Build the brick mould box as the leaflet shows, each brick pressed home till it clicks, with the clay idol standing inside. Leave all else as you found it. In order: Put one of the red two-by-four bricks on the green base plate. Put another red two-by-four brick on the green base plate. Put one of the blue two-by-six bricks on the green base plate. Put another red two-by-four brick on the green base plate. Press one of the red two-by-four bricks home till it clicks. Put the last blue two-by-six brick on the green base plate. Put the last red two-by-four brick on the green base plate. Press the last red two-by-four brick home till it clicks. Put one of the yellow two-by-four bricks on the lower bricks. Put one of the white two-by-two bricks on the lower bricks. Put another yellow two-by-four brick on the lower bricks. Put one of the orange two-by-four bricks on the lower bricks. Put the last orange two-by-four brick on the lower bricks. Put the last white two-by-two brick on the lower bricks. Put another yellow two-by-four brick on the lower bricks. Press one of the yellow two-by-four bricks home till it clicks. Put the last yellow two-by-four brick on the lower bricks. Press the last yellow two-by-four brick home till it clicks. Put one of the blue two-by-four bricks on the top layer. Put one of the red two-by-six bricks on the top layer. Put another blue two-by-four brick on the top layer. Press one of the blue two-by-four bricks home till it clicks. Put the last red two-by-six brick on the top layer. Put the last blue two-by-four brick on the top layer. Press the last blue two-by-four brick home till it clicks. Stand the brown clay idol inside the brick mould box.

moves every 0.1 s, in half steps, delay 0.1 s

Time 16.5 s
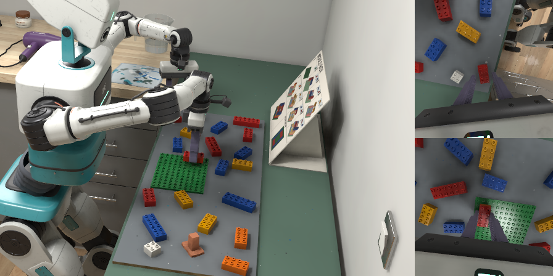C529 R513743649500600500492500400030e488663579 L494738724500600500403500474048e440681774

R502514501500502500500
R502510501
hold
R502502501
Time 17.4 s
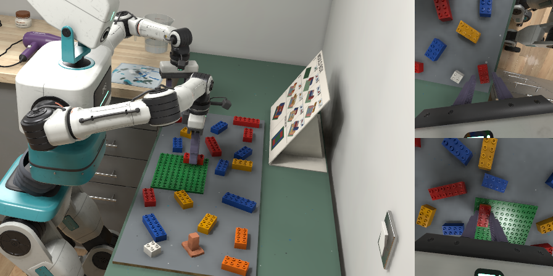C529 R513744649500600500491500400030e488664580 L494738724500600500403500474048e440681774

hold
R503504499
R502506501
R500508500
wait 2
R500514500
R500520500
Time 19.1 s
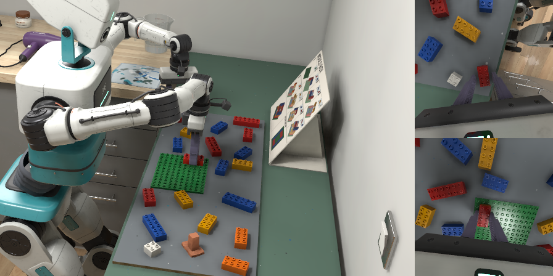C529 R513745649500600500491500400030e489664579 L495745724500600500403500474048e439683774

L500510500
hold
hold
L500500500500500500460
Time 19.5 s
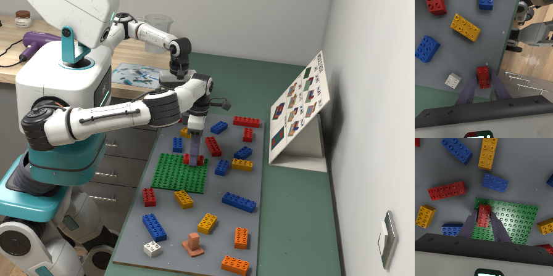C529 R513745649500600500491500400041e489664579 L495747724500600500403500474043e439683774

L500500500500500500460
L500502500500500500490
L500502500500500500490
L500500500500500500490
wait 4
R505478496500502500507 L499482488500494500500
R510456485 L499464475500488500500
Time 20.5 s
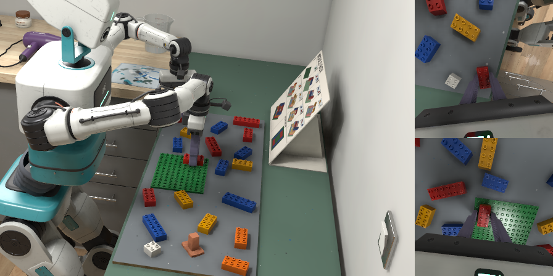C529 R513745649500600500491500400041e489664579 L495747724500600500403500474030e439683774

R528456458500508500500 L502462456500480500500
R546470432500514500500e493484453 L503468438500470500500
R556480417500516500500 L503476429500466500500
R560484414500516500500 L502482427500466500500e558456474
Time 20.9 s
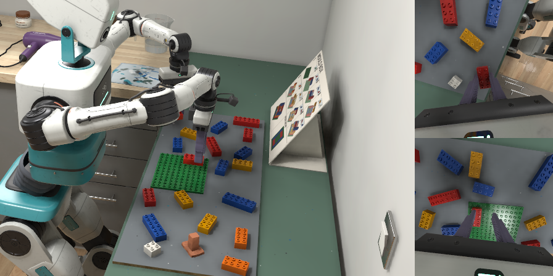C529 R519737641500600500485500401048e487660573 L495739715500600500409501459030e447678772

R558490413500516500500 L502486427497464501500
R558496413500516500500 L502488427498464499500
R560500414500516500500 L502492427498464499500
R560502414498516499500 L503492425498464499500
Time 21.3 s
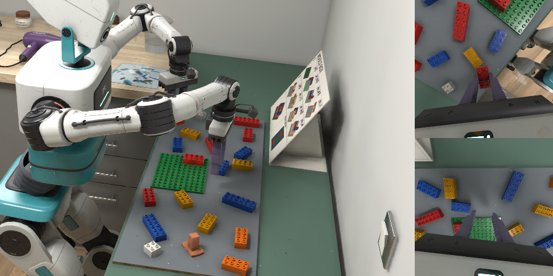C529 R532734621500600501473501404048e486661562 L495736698500600501423501436030e460669765

R556506417498514499500 L503494425497464501500
R550510425498514499500 L502494427497466501500e551464445
R538516443498512499500 L504496428498466499500
R525518465 L504498428500464500500
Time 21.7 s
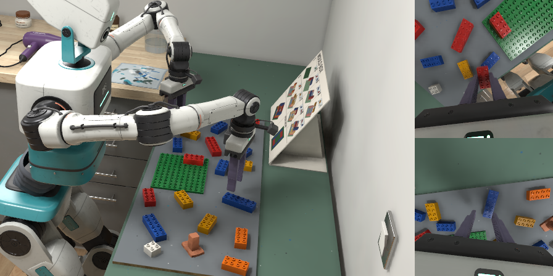C529 R544736603500600500462500407048e486665556 L496734682500600500443500418030e473661753

R513514484500502500500 L502500427498464499500
L502500427498464499500
L502502427498466499500
L503506429498466499500e530482432
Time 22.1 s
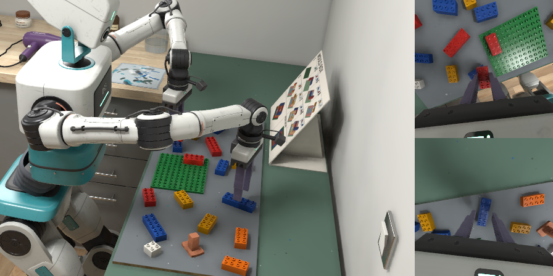C529 R548738598500600500459500409048e486667556 L496734666500600501468501405030e483656739

L502510436498470499500e523484438
L502514449500476500500
L500516473500486500500
L501514494
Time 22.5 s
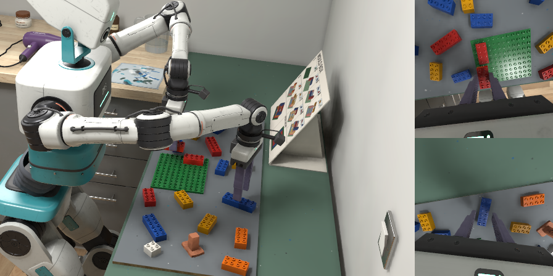C529 R548738598500600500460500409048e486667556 L496736652500600501490501401030e489653724

L502508501
L500504500
hold
hold
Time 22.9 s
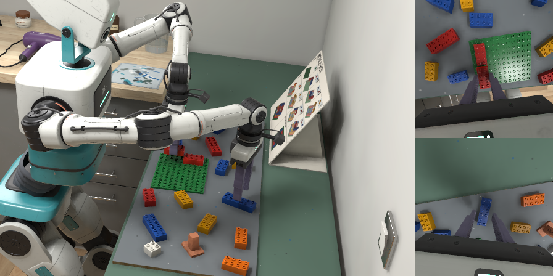C529 R548738599500600500460500409048e486667556 L497738651500600500492501400030e490653723

hold
L498510499497500501500
L498522499
L498524499
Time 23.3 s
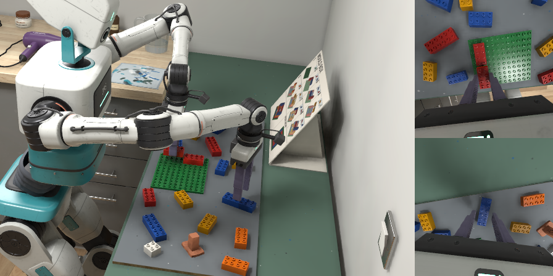C529 R548738599500600500460500409048e486667556 L496740650500600500492500400030e490654723

L501520498
L503514499
L503510499
L502506501
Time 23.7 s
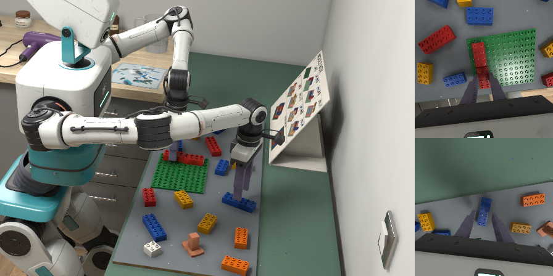C529 R548738599500600500460500409048e486667556 L497744650500600499492499400030e492656723

L501504503
L502504505
L502506505
L501508503
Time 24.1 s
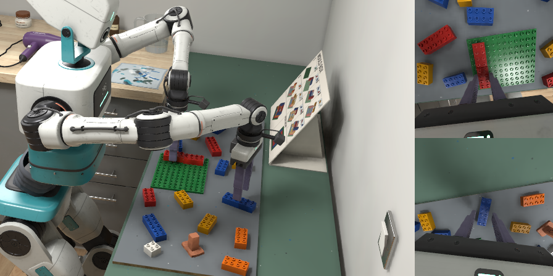C529 R548738598500600500460500409048e486667556 L497744651500600499492499400030e491656723

L500508500
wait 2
L498514499
L498520499
L498526499
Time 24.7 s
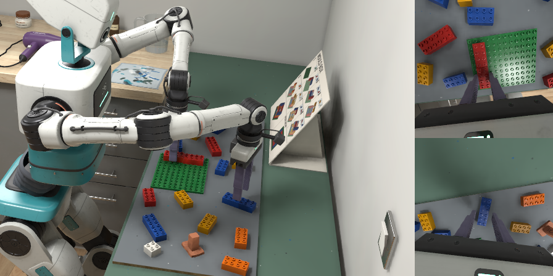C529 R547738599500600500460500409048e486667556 L497744651501600500492500400030e492657723

L498530499
hold
hold
R501526498500506500500 L498512499
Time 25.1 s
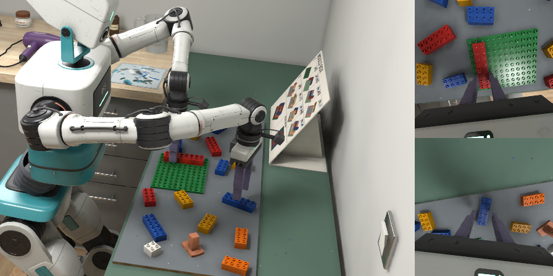C529 R547738599500600500460500409048e486667556 L497745651501600500492500400030e492657723

R501548498500510500495 L498502499499500502511
R501544498 L498500499
R500524500e502502501
R498510499
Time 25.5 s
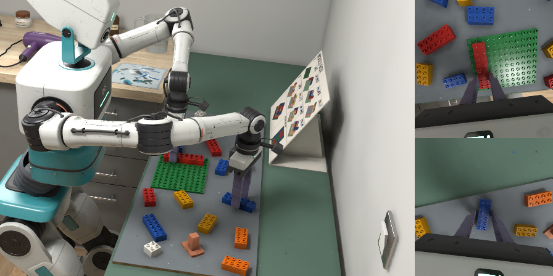C529 R548746598500600500455500410048e487670555 L497745651500600500492500400032e492657723

hold
hold
R500500500500500500460
R500500500500500500460
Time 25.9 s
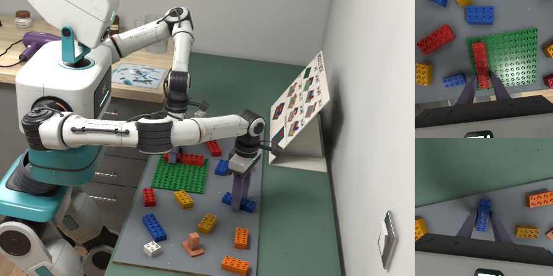C529 R547747598500600500456500410043e486670555 L497745651500600500492500400041e492657723

R500500500500500500490
R500500500500500500490
R500500500500500500490
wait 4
L505480503500498500507
R499498502 L512460508500494500500
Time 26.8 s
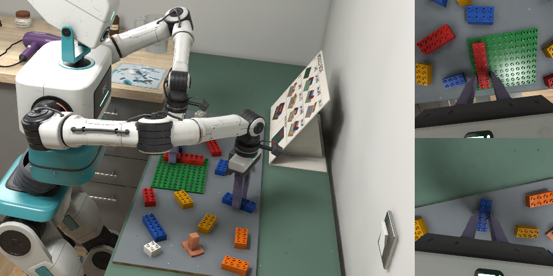C529 R547747598500600500456500410030e486670555 L497745651500600500492500400041e492657723

R495482504500506500500 L527464521500482500500
R490464511500512500500 L543476534500470500500
R482462522500520500500 L552484538500466500500
R473470531499528502500 L552488538500464500500
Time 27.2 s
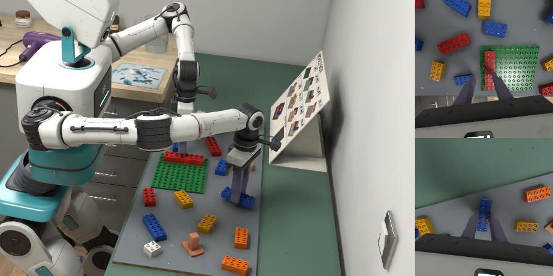C529 R546742600500600500450501414030e486667555 L504737656500600499508499400048e489655728

R469476534499532502500 L552492538500464500500e488496519
R466482534500534500500 L553494541500466500500
R466486534500534500500 L554494539501466498500
R469488534502534501500 L554494539503464499500
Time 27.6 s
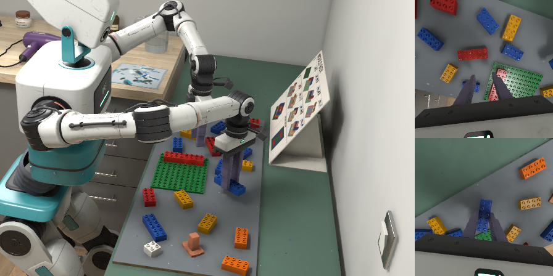C529 R539737607500600499430500429030e485662556 L516736665500600499535499406048e486655733

R469490534502534501500 L554494539503464499500
R466492534500534500500 L552496538500464500500
R466494534500534500500 L552498538500466500500
R468494535502534501500 L554498539501466498500
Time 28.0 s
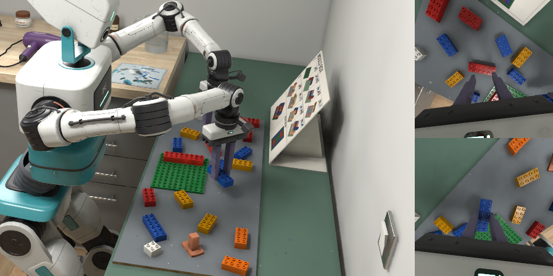C529 R532735615501600500414500450030e484659557 L528734673499600499559500419048e486656735

R468496535502534501500e496480516 L554500539501464498500
R468498535500534500500 L551502540501464498500
R466500534500534500500 L551502540501466498500
R469500534502534501500 L554500539500466500500
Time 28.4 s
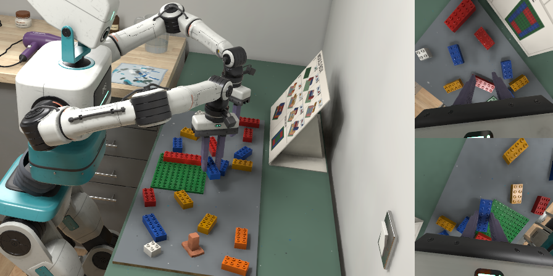C529 R524734623500600500403500474030e483655561 L539734682500600499579500438048e486658735

R469502534502534501500 L555502537500466500500
R469504534499534502500 L552506538501466498500
R472510528500530500500 L551508537501466498500
R476516524500524500500 L546510533501470498500
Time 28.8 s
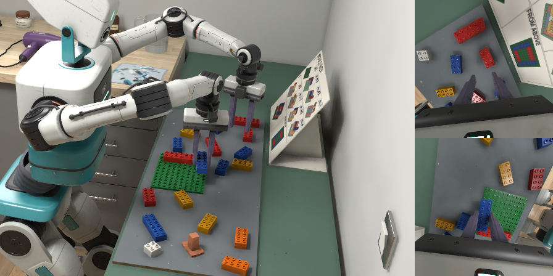C529 R518735630500600500400500500030e483652565 L551735691500600499592500461048e489660733

R488516514502514501500 L536514525501476498500
R497514505 L525516517501484498500
L512510508500492500500
R499504497 L504502502
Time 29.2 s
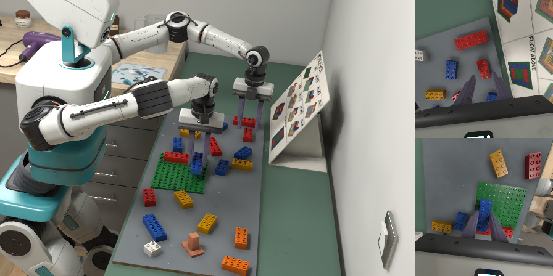C529 R515738633500600501400500509030e483652567 L558738696500600500597500477048e491663730

hold
R500502500
R502500501498500499500
hold
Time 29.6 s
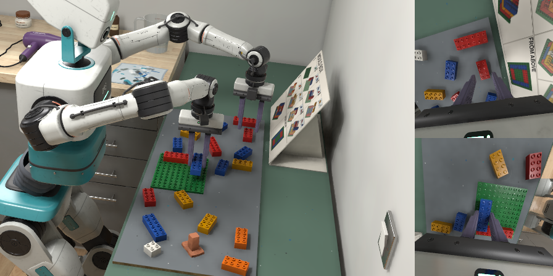C529 R515738633500600501400500508030e483652567 L558738696500600499597500477048e492664730

hold
hold
R500510500
R502520501500498500500
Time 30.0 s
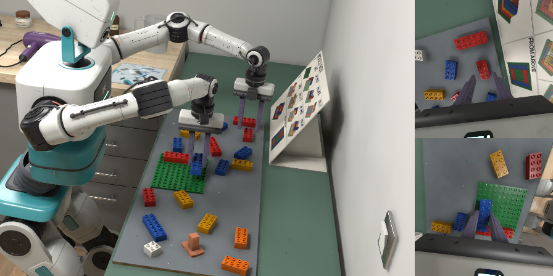C529 R515738633500600500400500508030e483652567 L558738696500600500597500477048e491663730

R502524501
R502522501
R499516502
R499510502
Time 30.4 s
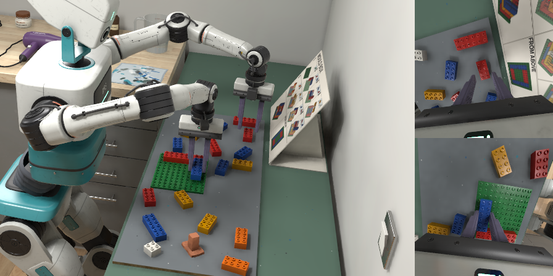C529 R516744633500600500400500508030e485655568 L558738696500600500597500477048e491663730

R500506500
R497504501
hold
R496506500
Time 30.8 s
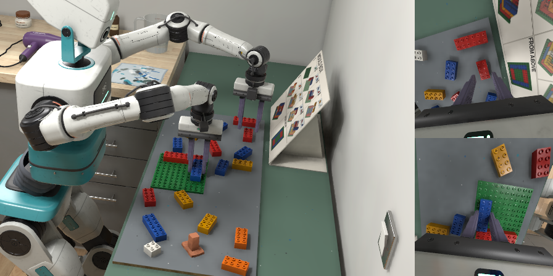C529 R516744633500600500400500508030e485655568 L558738696500600499597500477048e491663730

R497508501
R500508500
R500508500
hold
hold
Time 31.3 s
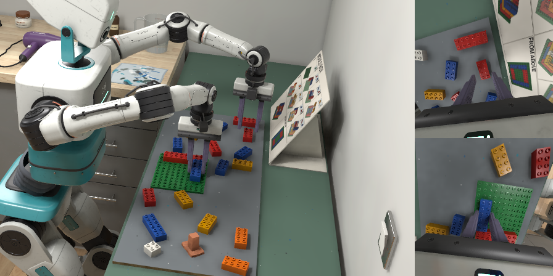C529 R515744633500600500400500508030e485655568 L558738696500600499597500477048e491663730

R500518500
R500526500e503506506
R500536500
R500542500
R500540500
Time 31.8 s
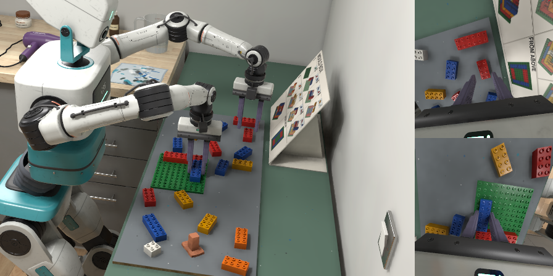C529 R515745633501600500400501508030e485655569 L558738696500600500597500477048e492663730

R500538500
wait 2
R500520500 L505506498502486501500
R500504500499500502511 L508514497502476501500
R500500500 L505528498500482500500
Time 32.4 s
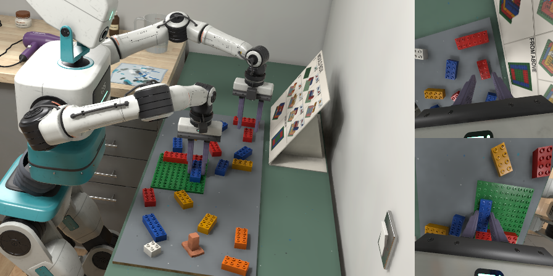C529 R515745633501600500400501508030e485655568 L558738696500600500598500481048e492664729

L500540500500494500495
L500534500
L500522500
L500510500
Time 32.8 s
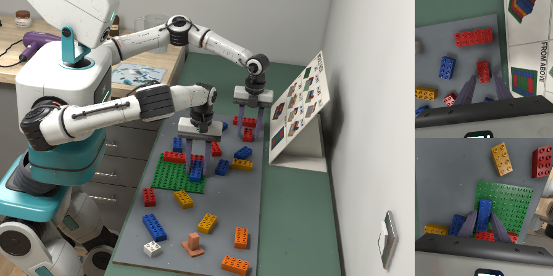C529 R515745633500600500400500508041e485655569 L559745695500600500599500489048e493666729

L500504500
hold
L500500500500500500460
L500500500500500500460
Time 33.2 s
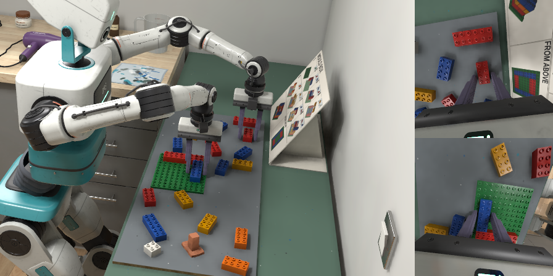C529 R515745633500600500400500508041e485655569 L559747695500600500599500489043e493667729

L500500500500500500490
L500500500500500500490
L500500500500500500490
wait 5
R497478492500498500507 L494482490500506500500e496486498
R494458481500496500500 L485464477500512500500e492474498
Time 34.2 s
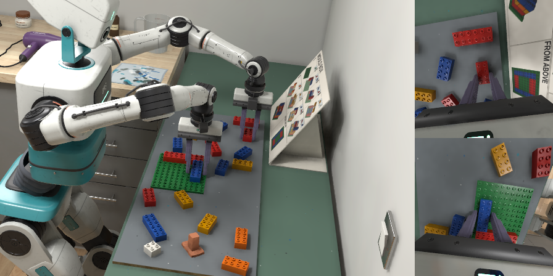C529 R515745633500600499400500508041e485655569 L559746695500600500599500488030e493667729

R481458450500488500500 L472462459500522500500e492472498
R468472418500482500500 L463472445500532500500
R464482405502480501500 L460480439500536500500
R463486402499478502500 L457484435499536502500
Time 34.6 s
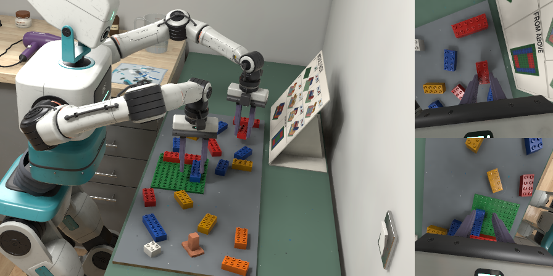C529 R510737620501600500400501497048e480650557 L552739685501600501595499469030e491661729

R462490399499478502500e448498408 L457486435499536502500
R460494398499478502500e441502409 L458488438499536502500
R460496398499478502500e438512412 L456492437499536502500
R463498398497478501500e433520416 L456494437500534500500
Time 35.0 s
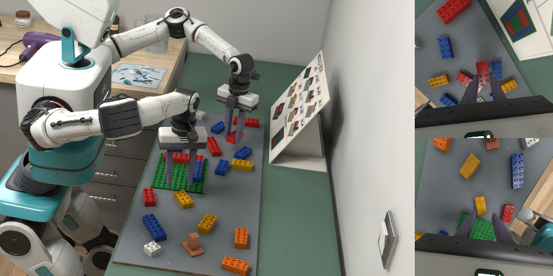C529 R502734598501600501402501480048e468650535 L543736671500600500583500444030e491658726

R463502398497478501500e427528419 L459492436500534500500
R462504399499478502500e423532427 L457492435499536502500
R463508402499478502500 L456494437499536502500
R467512411497480501500 L458498438500536500500
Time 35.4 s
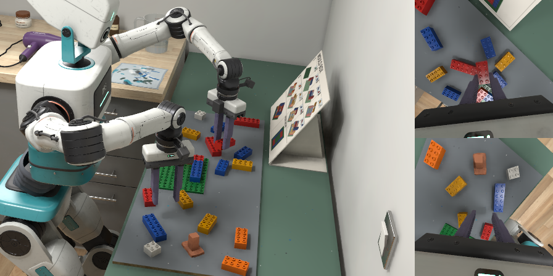C529 R494735576501600501407501464048e451656517 L533734657500600500565500424030e492656720

R475518431496486503500 L459498436500536500500
R483518455496490503500 L458498438499536502500
R491512478 L456498437497536501500
L456500437498536499500
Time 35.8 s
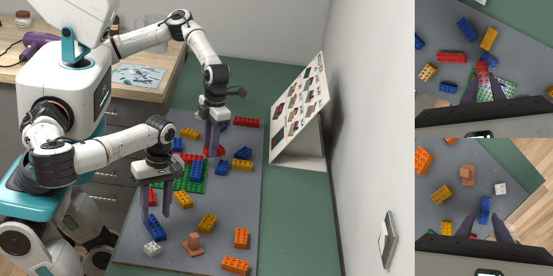C529 R489738563500600500411500455048e438665507 L522734641500600500538500407030e495655710

R501502498500500500500 L459500436500536500500
R500502500 L459502436500536500500
L456504437499536502500
L457506440499534502500e500500448
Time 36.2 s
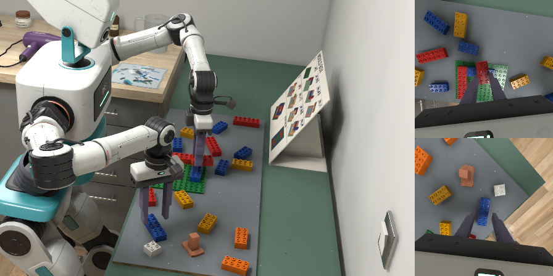C529 R489739562500600500411500455048e438665507 L514734629500600501514500401030e495655702

L465510446498530499500
L471514456498524499500
L482516475500514500500
L496514491
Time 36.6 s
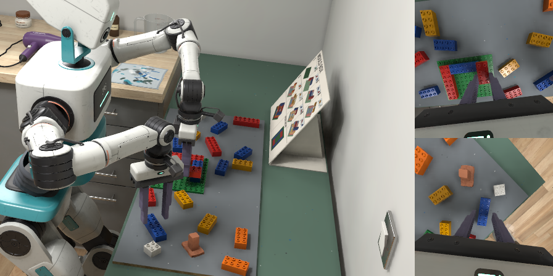C529 R488738563500600500411500455048e438665507 L506737618500600500493500400030e496656692

L502510501
hold
hold
L500500500
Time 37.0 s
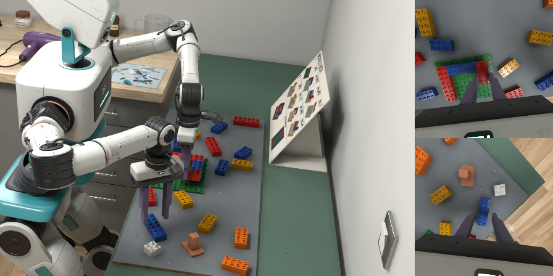C529 R489738563500600500411500455048e438665507 L506738618500600500492500400030e496657691

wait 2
L498512499
L496522498
L497524501
L499520502
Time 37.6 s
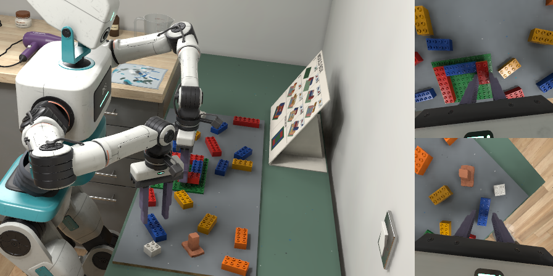C529 R489738563500600500411500455048e438665507 L506741617500600500492500400030e496658690

L500516500497500501500
L502510501
L503506504
L504506502
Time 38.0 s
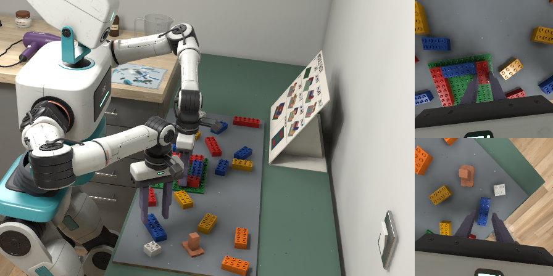C529 R488738563500600500411500455048e438665507 L506744618500600499492499400030e497660691

L504506502502500501500
L504506502
L502508501
L500508500
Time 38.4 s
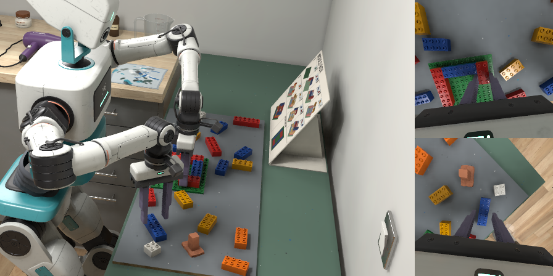C529 R488738563500600500411500455048e438665507 L506744618500600500492500400030e497660691

hold
hold
L500500500500500500500
hold
hold
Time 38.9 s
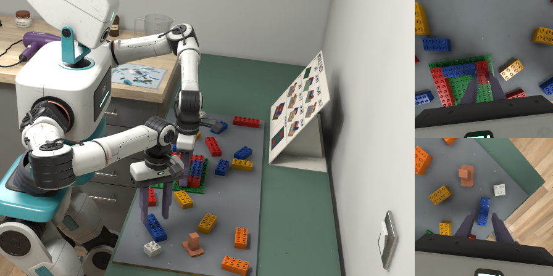C529 R488738563500600500411500455048e438665507 L506744618501600500492500400030e497660691

hold
L501500498500500500510
L500500500500500500508
hold
L500500500
hold
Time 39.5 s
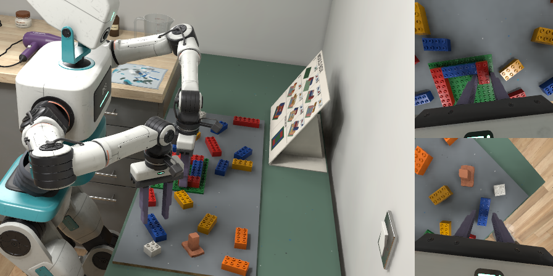C529 R489738563500600500411500455048e438665507 L506744618500600500492500400038e497660691

hold
L500492500
L500472500
L505462491
L516476468499502502500
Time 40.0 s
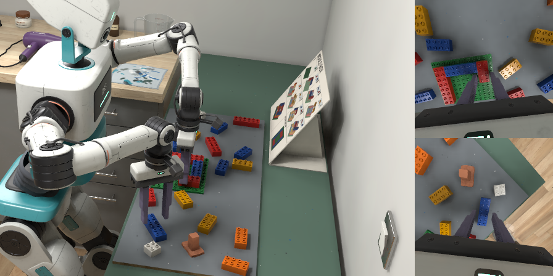C529 R489738563500600500411500455048e438665507 L506740617501600500492500400038e496659691

L521500459
L514516473502500501500
L504522493
L500524500
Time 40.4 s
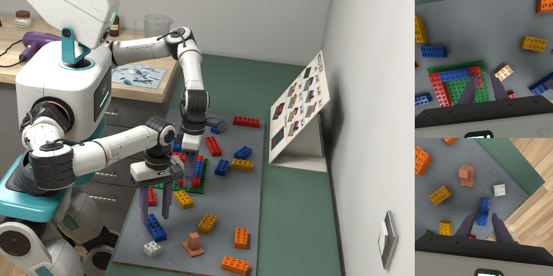C529 R488738563500600500411500455048e438665507 L510740611500600500492500400038e496660684

L500530500
L500530500
hold
hold
